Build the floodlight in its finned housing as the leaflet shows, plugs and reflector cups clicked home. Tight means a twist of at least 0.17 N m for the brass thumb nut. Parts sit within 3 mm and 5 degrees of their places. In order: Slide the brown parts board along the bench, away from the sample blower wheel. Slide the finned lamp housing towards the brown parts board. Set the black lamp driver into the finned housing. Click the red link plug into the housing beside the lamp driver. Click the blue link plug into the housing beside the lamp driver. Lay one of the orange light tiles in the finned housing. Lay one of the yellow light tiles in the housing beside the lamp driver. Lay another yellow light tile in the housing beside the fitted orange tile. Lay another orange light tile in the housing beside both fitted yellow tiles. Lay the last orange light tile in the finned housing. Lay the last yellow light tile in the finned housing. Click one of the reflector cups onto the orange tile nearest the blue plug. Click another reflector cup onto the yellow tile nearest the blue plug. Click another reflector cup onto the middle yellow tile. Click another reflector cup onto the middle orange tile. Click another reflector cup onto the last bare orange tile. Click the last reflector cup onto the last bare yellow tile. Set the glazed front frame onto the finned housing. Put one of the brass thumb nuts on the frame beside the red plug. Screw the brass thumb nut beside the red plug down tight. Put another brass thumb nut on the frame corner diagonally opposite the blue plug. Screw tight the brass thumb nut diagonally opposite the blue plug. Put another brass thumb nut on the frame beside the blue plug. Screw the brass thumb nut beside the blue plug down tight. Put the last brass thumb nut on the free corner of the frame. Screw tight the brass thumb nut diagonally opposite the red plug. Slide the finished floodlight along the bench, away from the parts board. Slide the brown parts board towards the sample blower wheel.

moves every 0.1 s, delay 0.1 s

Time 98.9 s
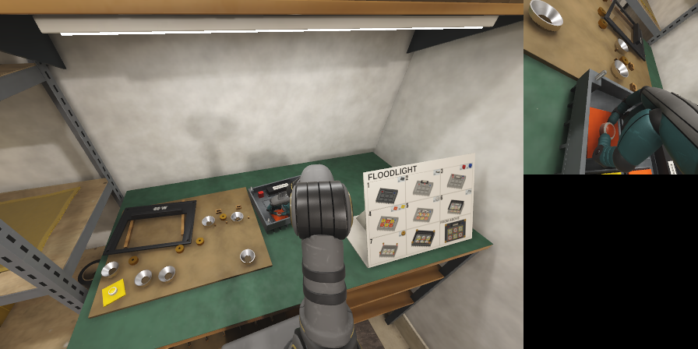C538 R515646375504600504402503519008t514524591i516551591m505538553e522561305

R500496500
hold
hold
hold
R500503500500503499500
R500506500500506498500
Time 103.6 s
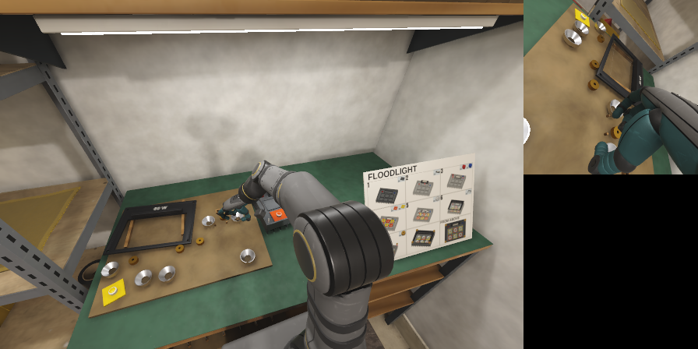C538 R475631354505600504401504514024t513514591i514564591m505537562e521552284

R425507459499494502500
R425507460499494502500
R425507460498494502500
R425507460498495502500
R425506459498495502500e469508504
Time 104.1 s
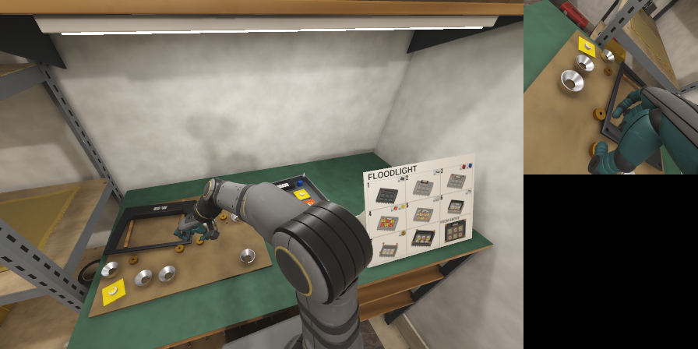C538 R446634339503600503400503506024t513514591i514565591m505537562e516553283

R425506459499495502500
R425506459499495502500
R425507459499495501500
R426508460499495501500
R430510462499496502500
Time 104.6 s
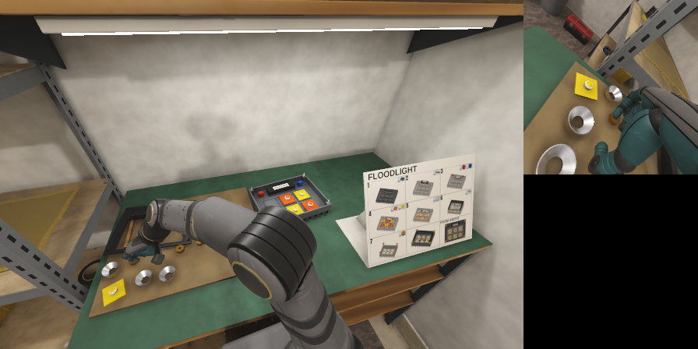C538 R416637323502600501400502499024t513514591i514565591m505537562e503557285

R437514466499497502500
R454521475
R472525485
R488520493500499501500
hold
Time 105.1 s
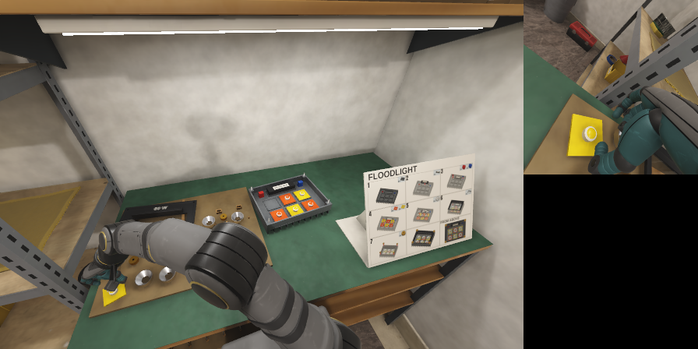C538 R396644312501600500400501495024t513514591i514565591m505537562e488566286

hold
hold
hold
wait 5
R503507500t501505499i500495500
R504514499
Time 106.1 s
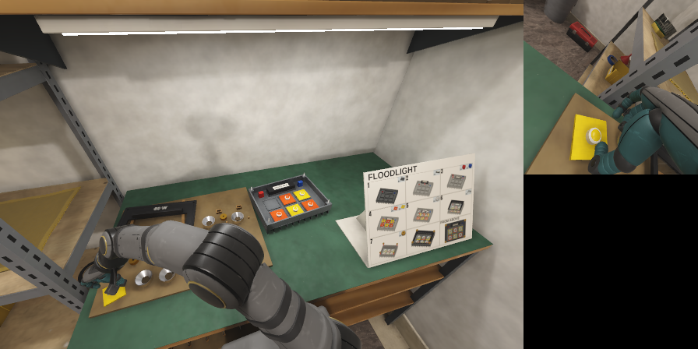C538 R395646311500600500400500495024t513514591i514565591m505537562e487567286

R504519499i500495500
R502519500t500502500i500495500
Ri501495500
R501507501t500502500i500495500
Rt500503500i500495500
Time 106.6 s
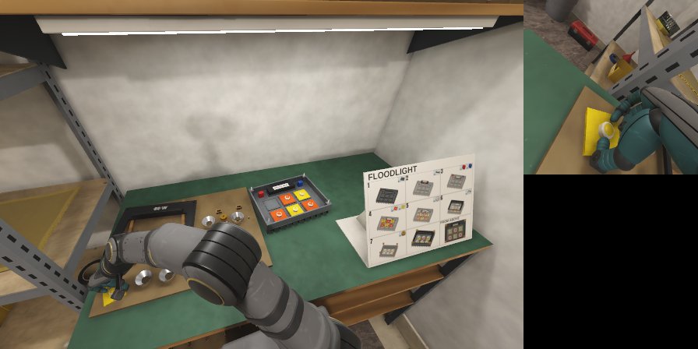C538 R396652311500600500400500495015t514519590i514557591m505537562e486569288

Rt501504500i501495500
Rt501504500i501495500
Rt501504500i500501500
Rt500500499i500499500
R501498500t500502499i500496499m500500499
R501488501t500504498i501494497m500500497
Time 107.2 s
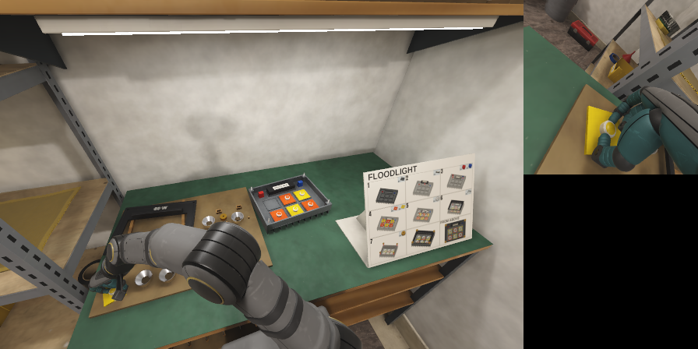C538 R396652311500600500400500495009t515523590i515553591m506537562e486569288

R504476503
R519468514500501500500t500506498i501493497m500500497
R536468526499502500500m500500497e528479498
R554475538499503500500e535477502
R565484545499503500500m500500497e538479504
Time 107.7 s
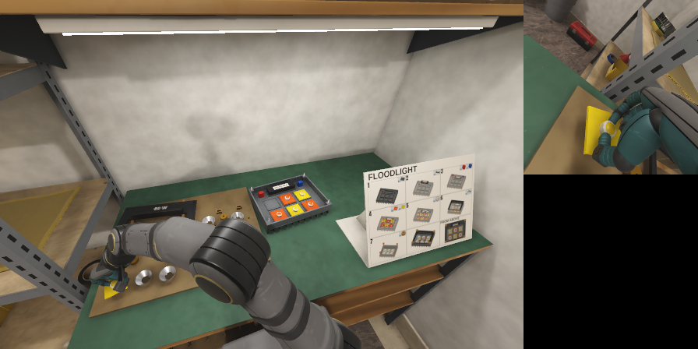C538 R401645314500600500400500496008t514524590i515552592m506537558e491565287

R570491549500504500500
R572494551500504500500
R573495551500504500500m500500498
R574495551500505500500
R574495551500505499500
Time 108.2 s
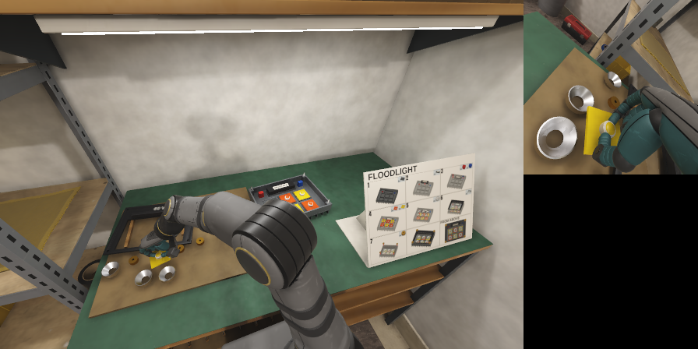C538 R426640333500600500400500501008t514524590i515552592m506537555e505558289

R574495551500505499500
R574496552500505499500
R574495552500505500500
R574495552500505500500
R574495551500505500500
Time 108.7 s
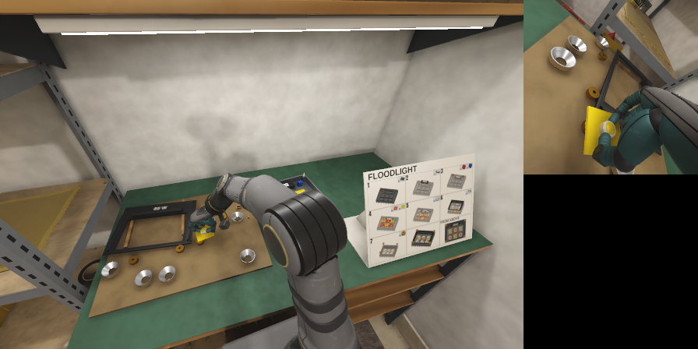C538 R455639353500600500400500507008t514524590i515552592m506537553e513556292

R574496551500505500500
R574496551500505500500e507511526
R574496551500504499500
R573496551500504499500
R571497549500504499500
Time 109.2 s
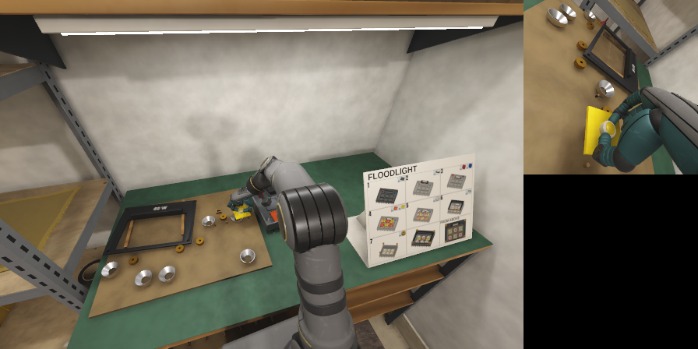C538 R484637373500600500401500514008t514524590i515552592m506537553e517559301

R566500546
R552507535500503500500
R536513524
R520512513
hold
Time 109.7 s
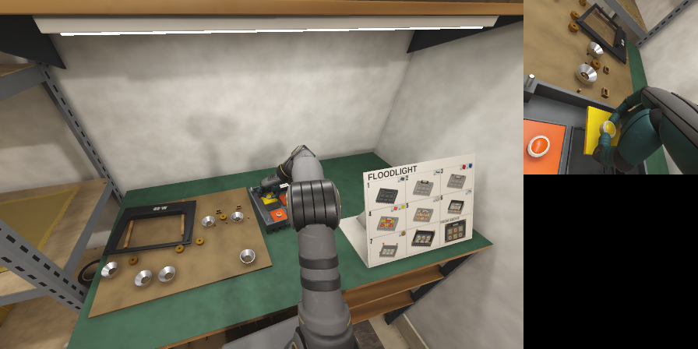C538 R507638389500600499402500518008t514524590i515552592m506537553e522568314

hold
hold
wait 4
R499500500
hold
hold
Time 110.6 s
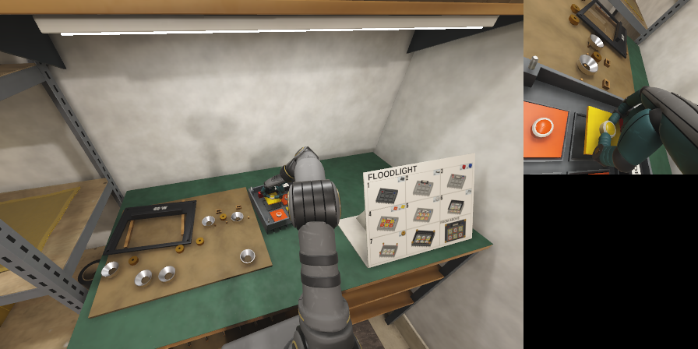C538 R509640391500600500402500518008t514524590i515552592m506537553e523569316

R499507500500499501500
R499513501500498501500
R500518501500498501500
R500519501501498501500
R500516501
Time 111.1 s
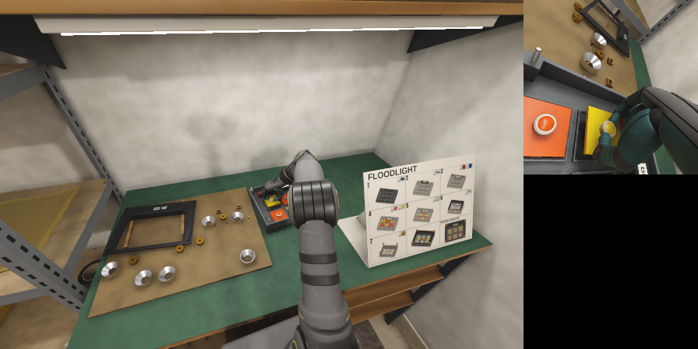C538 R509644391499600500401499517008t514524590i515552592m506537553e523571317

R500513500
hold
hold
hold
hold
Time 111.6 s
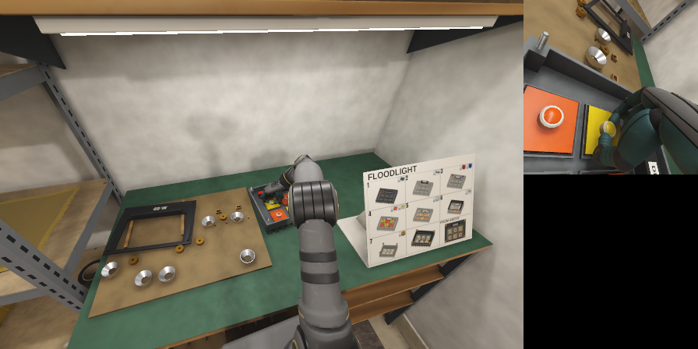C538 R509647391499600501401498516008t514524591i515552591m506537553e523572318

R500501500499500500500t500502499i501496499
Rt500500501i500499500
Rt500499500i500501500
R500498500t500498500i500502500
R500490500t500497500i500502500
R500480500t500497500i500503500
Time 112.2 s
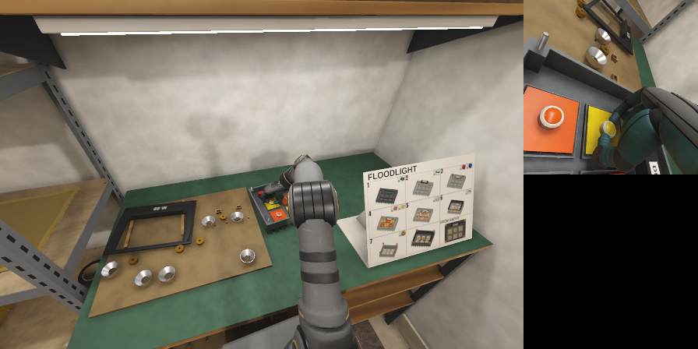C538 R509648391498600500401499516010t514523591i515553592m506537553e524572318

R500470500t499492500i499509500m500499503
R500467500t499492500i499510499m500500505
R500474500t499495500m500499506
Ri499504500m500500505
R500493500m500500504
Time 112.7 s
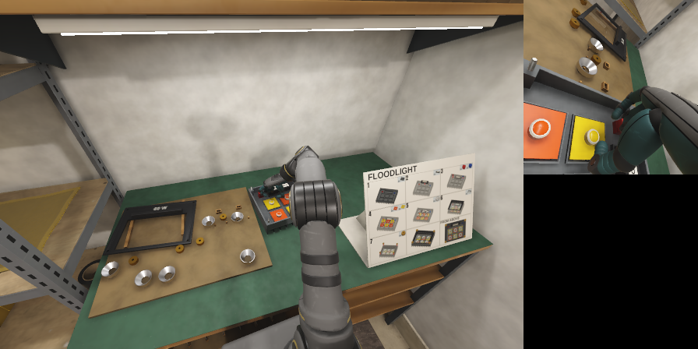C538 R509638391499600500401499516023t514514591i514563591m506536558e524570316

hold
hold
hold
hold
Rt500499503i500503504m499500504
Rt501493510i501510511m499504519
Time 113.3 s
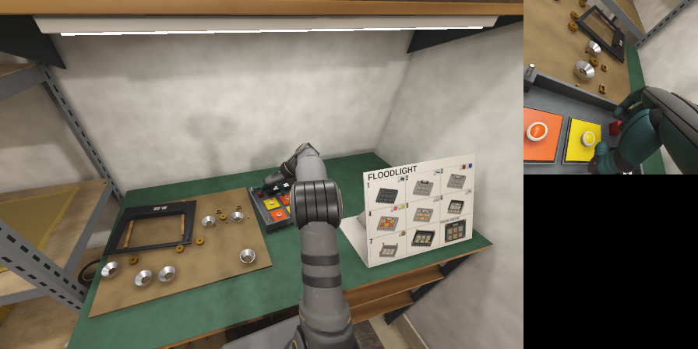C538 R509636391499600500401499516024t513514591i513565592m506536562e524569315

Rt501484513i502518512m498524537
Rt500479509i504519507m498544537
Rt499483503i504512502m499544523
Ri503505500m501533507
hold
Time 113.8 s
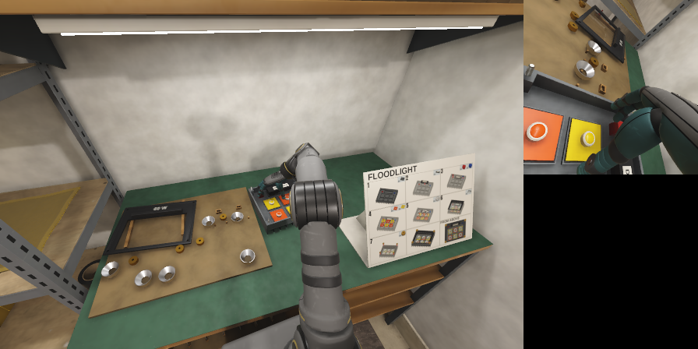C538 R509636391499600500401499516079t513492604i517589604m503579606e524569315

Rm500507499
R499499500t500502501i500498501m500498500
R492496496t500508501i500492501m500491500
R482493491t500502501i500496501m500499500
R465493481t500506502i500497501m500499500
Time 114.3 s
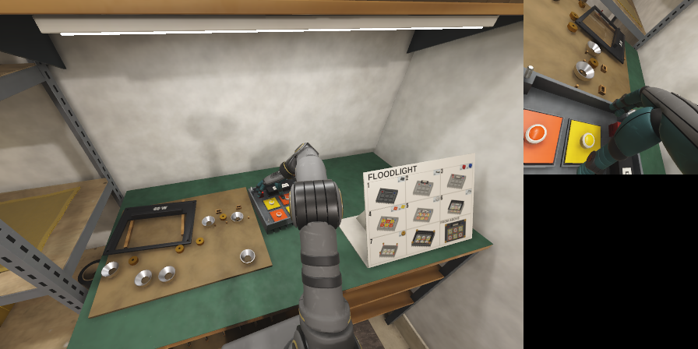C538 R507636390499600500401499516077t513493604i518583606m504583606e524569315

R450495473t499502501i500497500m500497500
R437498466500501500500t499503500m500496500e480479469
R430500462m500496499
R427500460t500501499i500499499
R426501459500501500500t500499500i500501500m499500500
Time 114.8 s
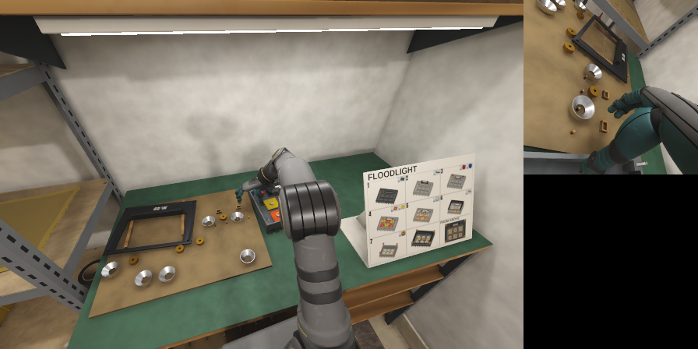C538 R486635379499600500401499517069t512498605i518580606m504580605e518562306

R425501458t500503500i500497500m500498500
R424501458t500501500i500499500m500499500
R425501458500501500500
R425500459t500506500i500496500m500498500
R425500459500501500500t500500499i500501500m500500501
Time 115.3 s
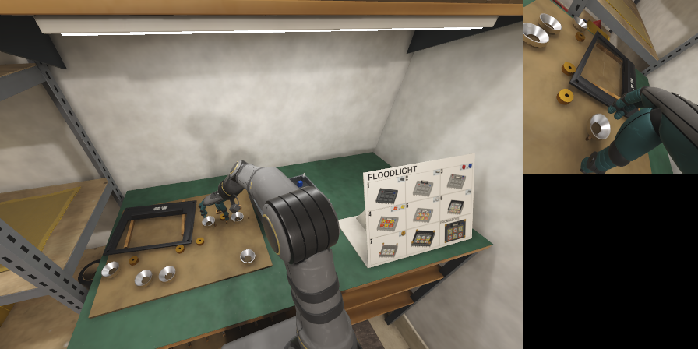C538 R457636363499600500402499518066t513499605i518578605m503579605e512558296

R425500459
R424501459500501500500t500497500m500501500
R424501459
R424501459500501500500e466512490
R425500459e463515489
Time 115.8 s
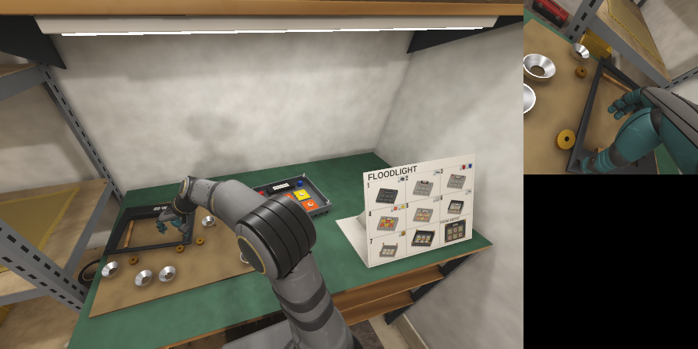C538 R427636347500600500402500519067t512499605i518579605m503579605e504559292

R425500459e460519488
R425501459
R428502460500501501500
R434504463
R449510471
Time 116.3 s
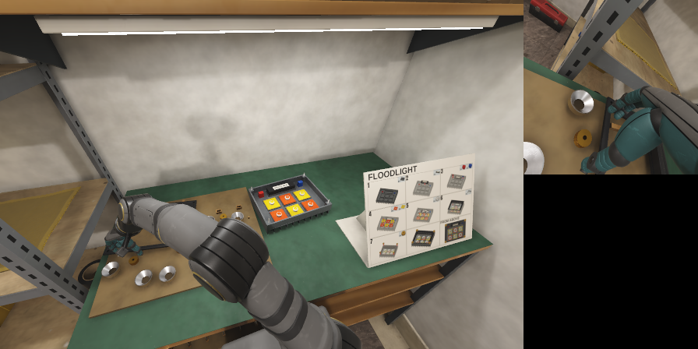C538 R398636331501600500402501520067t512499605i518579605m503579605e488567288

R466515480
R482513489
R492508496
R497503499500500500500
hold
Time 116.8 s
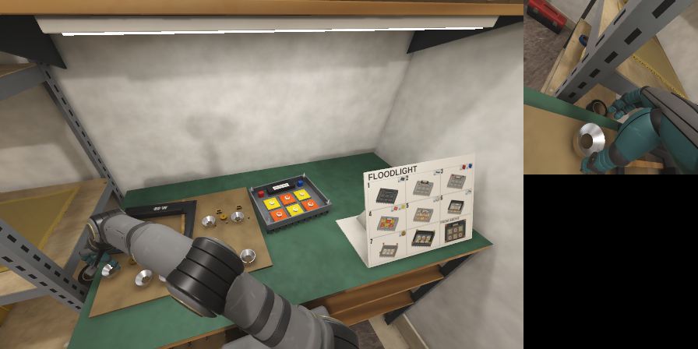C538 R386641325500600500402500521067t512499605i518579605m503579605e480575286

hold
hold
R503507500t500501500i500498500m500497500
R504514500t500503500i500496500m500495500
R504519500i500496500m500495500
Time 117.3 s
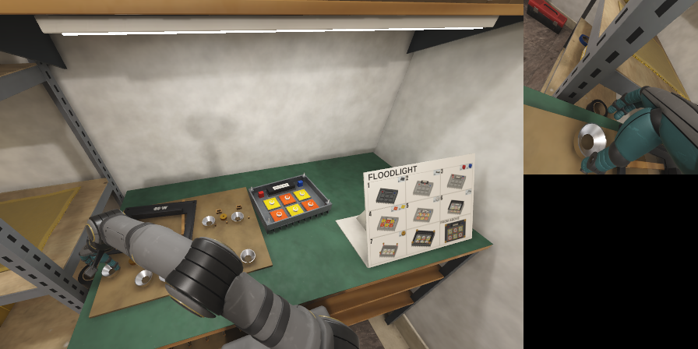C538 R386642325500600500402500521065t513500605i518578605m503578605e479575286

R503518500t500503500i500496500m500495500
R502513501t500503500i500496500m500495500
Ri500496500m500495500
Rt500503500i500496500m500495500
Rt500503500i500495500m500495500
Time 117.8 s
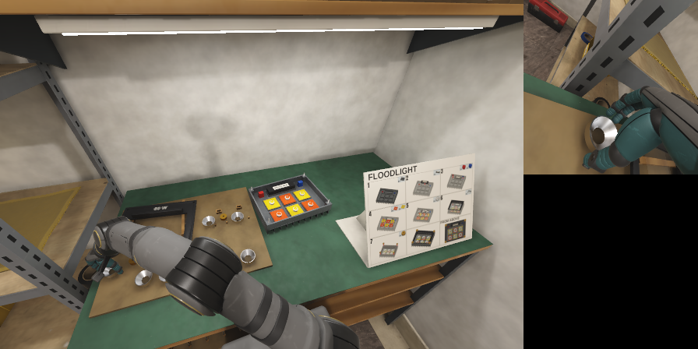C538 R387647325500600500402500521054t513504605i518571605m503570605e479576287

Ri500495500m500495500
Rt500503500i500495500m500495500
Rt500503500i500495500m500495500
R501497500t500503500i500495500m500495500
R501488501t500503500i500495500m500495500
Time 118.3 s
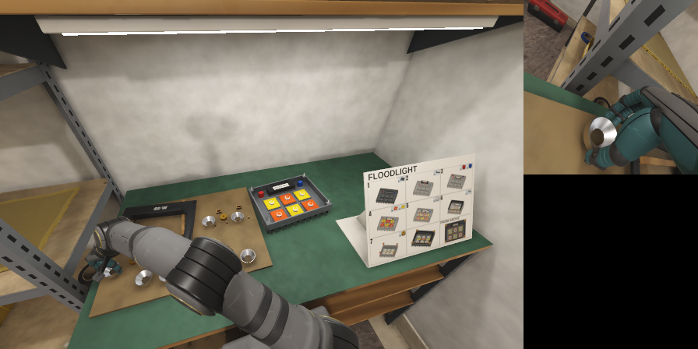C538 R387648325500600500402500521043t513508605i517564605m504563605e479576287

R505478503500501500500t500499500i500494500m500501500
R520471512500504500500t500502500i500498500m500499500
R538471523500509500500t500508499i500497499m500498499
R555475534500514500500t501514499i500495499m500495499
R565481540500518500500i500493499
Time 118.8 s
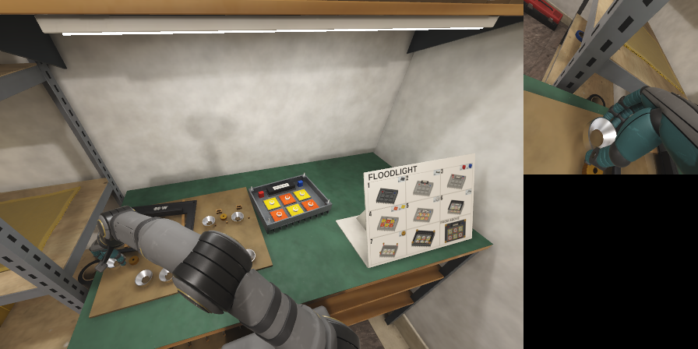C538 R394639329500600500403500526040t513508605i518561605m503561605e483571286

R570487543500520500500t500514498i500490498m500493498
R573491544500522500500e533476493
R574492545500523500500
R574493544500525500500
R575493544500526499500
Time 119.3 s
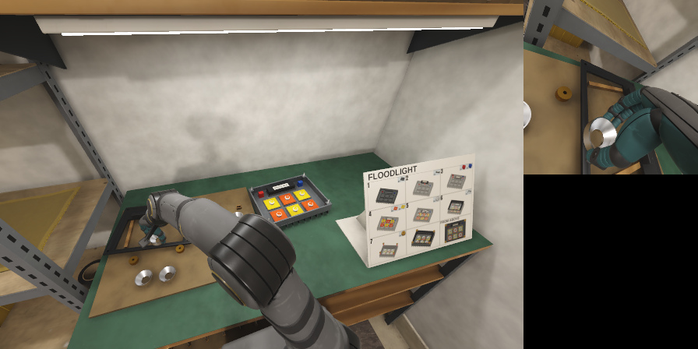C538 R420635346500600500414499552039t513509604i518560605m503560605e496560284

R575494544500527499500
R576494543500528499500
R576495541500529500500
R578495538500529500500
R579496535500529500500
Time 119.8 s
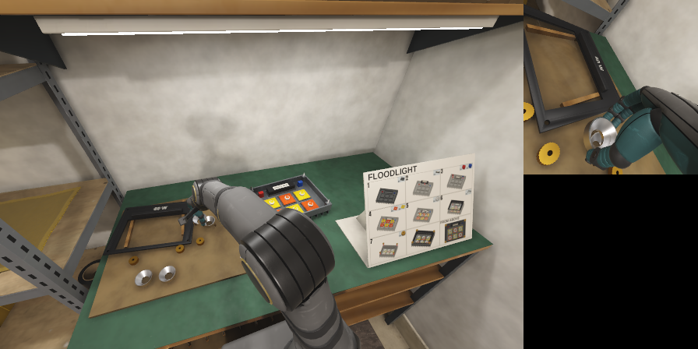C538 R450632362500600500439500579039t513509604i518560605m503560605e506555282

R581496532500529500500
R581497529500529499500
R582498526500529499500e510497497
R583499523500528499500e508498498
R584499521500528500500e506499500
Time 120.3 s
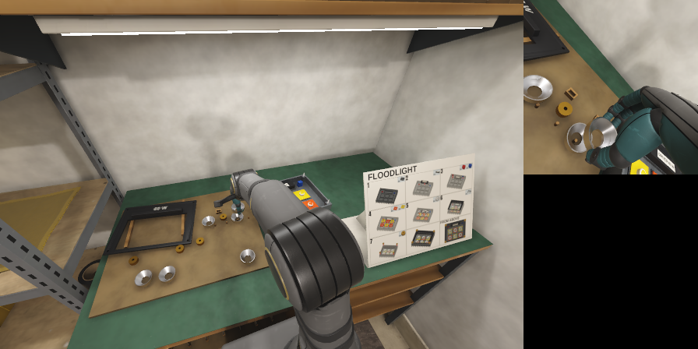C538 R481631374500600500474500597039t513509604i518560605m503560605e513553281

R585500519500527500500
R585500518500526500500t502514499i499492498
R585500518500525499500
R585500517500524499500
R584500517500522499500
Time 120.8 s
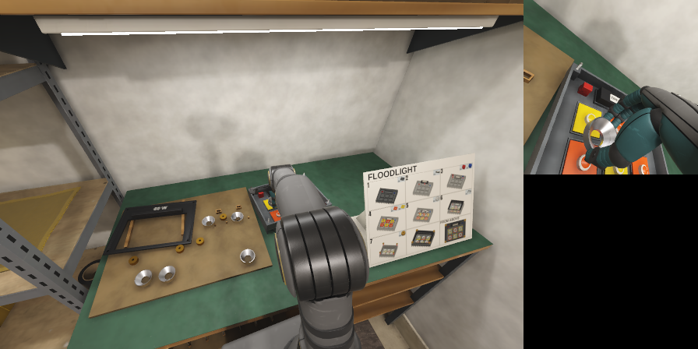C538 R514631381499600500510500600039t514508604i517560605m503560605e515553282

R581502517500520499500
R575504516500517499500
R559509513500513500500t499514499
R542512509500509500500
R524511505
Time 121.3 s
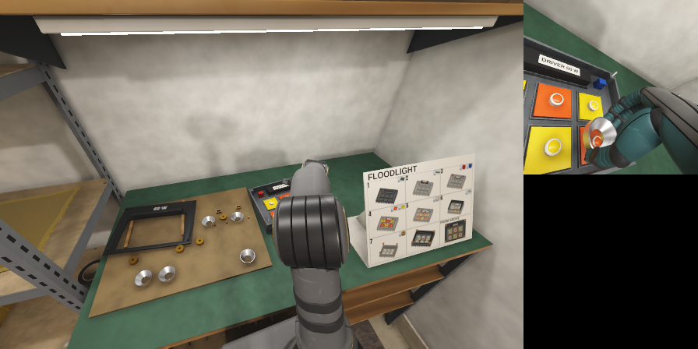C538 R542633387500600500533500594039t514508604i517560605m503560605e515556291

hold
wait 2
R501500500
hold
hold
R500503503500500499500
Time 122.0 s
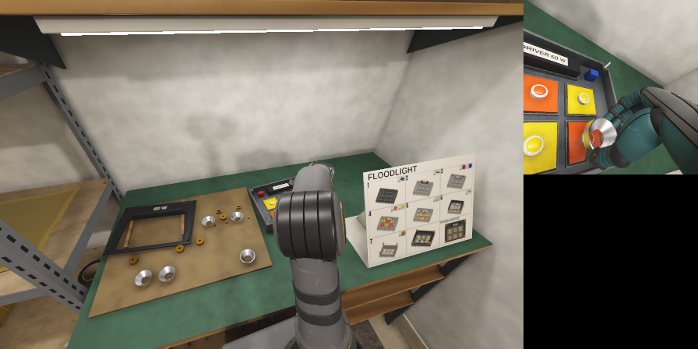C538 R547635388500600500536500593039t513508604i517560605m503560605e516557295

R501507505500500498500
R501510505
R500511503
R500510501
R500510500
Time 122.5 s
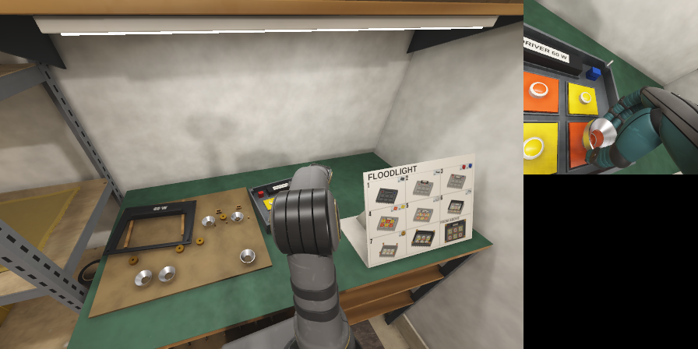C538 R547638389502600500536499593039t513508604i517560605m503560605e515558297

R500510500
R500510500
R501507501
hold
hold
